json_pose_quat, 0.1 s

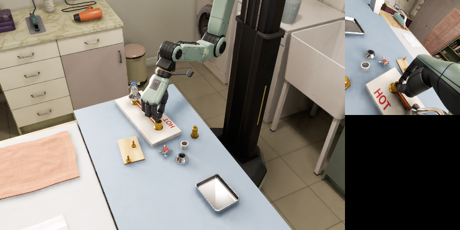R 580 263 84, 0 0 -100, 88 47 0, 0, tips 20 44 149, 22 66 150, 8 52 89, -13 48 80. Base. Camera 1003 1190 957, -36 -67 -65, -88 47 0
{"arm": {"position": [0.580, 0.263, 0.084], "rotation": [0.000, -0.516, -0.857, 0.000], "gripper": 0.000, "thumb": [0.020, 0.044, 0.149], "index": [0.022, 0.066, 0.150], "middle": [0.008, 0.052, 0.089], "ring": [-0.013, 0.048, 0.080]}, "base": [0.000, 0.000, 0.000]}

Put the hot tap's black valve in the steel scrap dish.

{"arm": {"position": [0.581, 0.263, 0.083], "gripper": 0.001, "thumb": [0.021, 0.053, 0.146], "index": [0.024, 0.056, 0.147], "middle": [0.008, 0.052, 0.085], "ring": [-0.013, 0.048, 0.076]}}
